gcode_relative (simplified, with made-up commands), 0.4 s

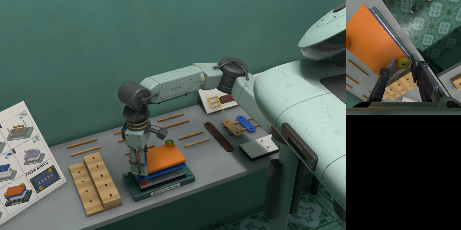R 450 411 904, -1 0 -100, -86 51 1, 37. Base. Camera -557 571 1774, 80 -21 -57, -29 -96 -5

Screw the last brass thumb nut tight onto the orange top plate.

G91 G1 X-0.1 Y0.0 Z0.2 A0.0 B-0.6 C35.1 S22.9
